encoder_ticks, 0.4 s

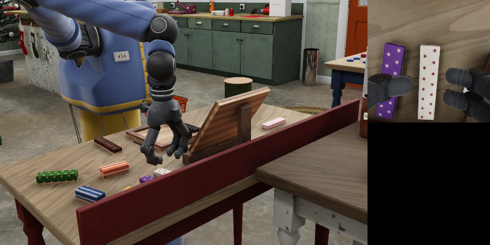R joints 120 31 -132 84 -67 28 34, 893 -311 60, 0 1 -100, -25 97 1, 38, tips 0 -31 159, 15 29 161, -15 29 161. Torso joints 566. Base. Camera 1803 -878 524, -78 54 -32, 58 81 -4
3415,2402,545,2998,1284,2367,2439,38,0,-31,159,15,29,161,-15,29,161,566,0,0,2048

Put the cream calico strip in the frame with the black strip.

3368,2402,582,2973,1267,2334,2426,38,0,-31,159,15,29,161,-15,29,161,566,0,0,2048
